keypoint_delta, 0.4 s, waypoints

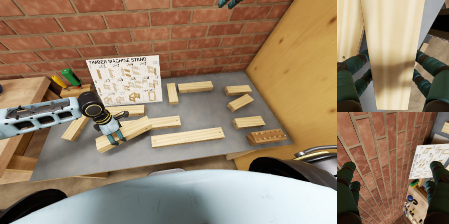R 153 63 440, -45 53 72, 6 82 -56, 112, tips 19 -66 131, 19 66 131, -19 66 131, -19 -66 131. L -237 538 190, 8 99 -14, 47 -16 -87, 56, tips 19 35 130, 19 -37 131, -19 -37 131, -19 35 131. Base. Camera 1449, 0 86 51, 100 0 0

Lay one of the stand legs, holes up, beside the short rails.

R500500500500499499500500499t500500500i500500500m500500500r500500500 L530427561541479495535497446t500479495i500534490m500534490r500468490
